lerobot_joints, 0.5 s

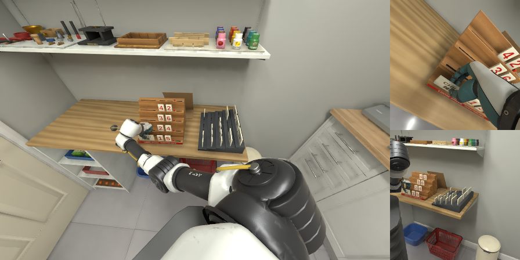R joints 44 -8 43 -41 -64 61, 662 -223 66, 5 -4 -100, 69 -72 7, 11, tips 14 33 124, 24 60 125, 6 59 125, -10 42 57, -22 41 52. Torso joints 441. Base. Head -45 46. Camera 50 -59 686, 49 -49 -72, -70 -71 0
{"j1.pos": 44.5, "j2.pos": -8.3, "j3.pos": 43.1, "j4.pos": -40.8, "j5.pos": -64.2, "j6.pos": 61.3, "grip.pos": 12, "thumb_x.pos": 13.9, "thumb_y.pos": 32.9, "thumb_z.pos": 124.5, "index_x.pos": 23.5, "index_y.pos": 60.1, "index_z.pos": 125.1, "middle_x.pos": 5.8, "middle_y.pos": 58.6, "middle_z.pos": 124.9, "ring_x.pos": -10.0, "ring_y.pos": 41.9, "ring_z.pos": 57.1, "little_x.pos": -22.1, "little_y.pos": 41.4, "little_z.pos": 52.1, "t1.pos": 441.4, "forward.pos": 0.0, "left.pos": 0.0, "turn_left.pos": 0.0, "pan.pos": -44.8, "tilt.pos": 45.7}

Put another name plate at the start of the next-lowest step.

{"j1.pos": 44.4, "j2.pos": -8.5, "j3.pos": 44.9, "j4.pos": -40.5, "j5.pos": -65.6, "j6.pos": 60.2, "grip.pos": 14, "thumb_x.pos": 14.0, "thumb_y.pos": 32.6, "thumb_z.pos": 124.5, "index_x.pos": 23.6, "index_y.pos": 60.3, "index_z.pos": 125.1, "middle_x.pos": 5.8, "middle_y.pos": 62.8, "middle_z.pos": 125.9, "ring_x.pos": -10.0, "ring_y.pos": 41.3, "ring_z.pos": 59.7, "little_x.pos": -21.7, "little_y.pos": 40.6, "little_z.pos": 54.4, "t1.pos": 441.4, "forward.pos": 0.0, "left.pos": -0.1, "turn_left.pos": 0.0, "pan.pos": -44.6, "tilt.pos": 45.7}
